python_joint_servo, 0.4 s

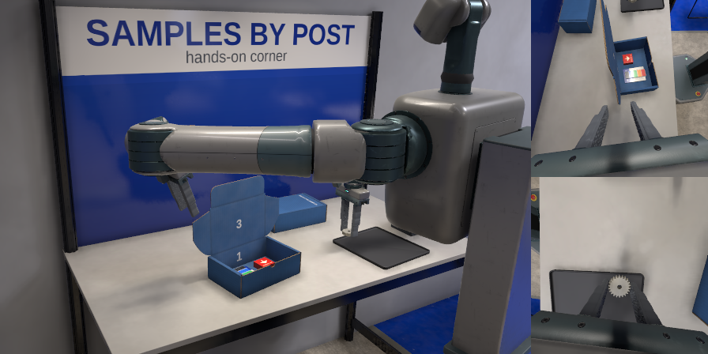R joints 80 52 -111 103 76 -63 -22, 551 -329 870, 0 0 -100, 98 -21 0, 47. L joints 88 46 -95 82 108 -70 -58, 688 257 1051, 2 -38 -93, -100 0 -2, 50. Torso joints 835. Base. Camera -474 1025 1589, 70 -65 -30, -67 -74 3
right.servo_j([1.399, 0.903, -1.946, 1.800, 1.324, -1.100, -0.378])
right.gripper.move(0.047)
left.servo_j([1.530, 0.805, -1.659, 1.435, 1.878, -1.214, -1.015])
left.gripper.move(0.050)
torso.move(0.835)
base.move(0.000, 0.000, 0.000)

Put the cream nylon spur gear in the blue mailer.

right.servo_j([1.401, 0.830, -1.886, 1.846, 1.320, -1.181, 0.088])
right.gripper.move(0.044)
left.servo_j([1.530, 0.805, -1.660, 1.436, 1.878, -1.213, -1.015])
